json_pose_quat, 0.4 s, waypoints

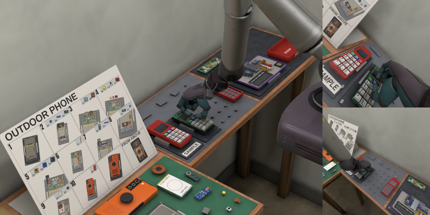R 483 60 38, 1 -1 -100, 98 20 1, 7, tips 17 31 106, 18 63 108, 7 43 74, -10 40 66, -21 39 59. Base. Camera -335 1189 1071, 52 -62 -58, -78 -63 -2
{"arm": {"position": [0.483, 0.060, 0.038], "rotation": [0.006, 0.633, 0.774, 0.001], "gripper": 0.007, "thumb": [0.017, 0.031, 0.106], "index": [0.018, 0.063, 0.108], "middle": [0.007, 0.043, 0.074], "ring": [-0.010, 0.040, 0.066], "little": [-0.021, 0.039, 0.059]}, "base": [0.000, 0.000, 0.000]}

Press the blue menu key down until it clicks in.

{"arm": {"position": [0.483, 0.062, 0.039], "rotation": [0.009, 0.309, 0.951, 0.025], "thumb": [0.018, 0.031, 0.107], "ring": [-0.010, 0.041, 0.065]}}
